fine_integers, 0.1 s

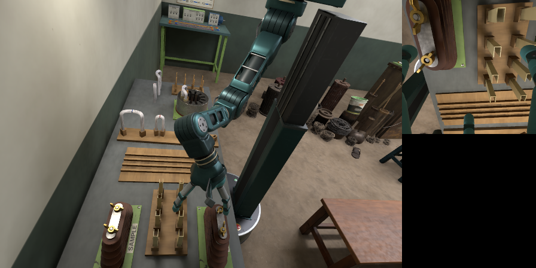R 251 500 169, 0 0 -100, 92 -39 0, 148, tips 0 -84 152, 73 42 152, -73 42 153. Base. Camera 299 848 699, -2 -77 -64, -98 -10 16
25073,49989,16905,26182,17318,-1,14780,0,-8414,15209,7275,4200,15237,-7287,4207,15263,0,0,0

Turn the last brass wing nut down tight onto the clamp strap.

25219,49966,15058,25957,17639,13,14780,0,-8416,15205,7253,4218,15270,-7180,4167,15234,1,0,0
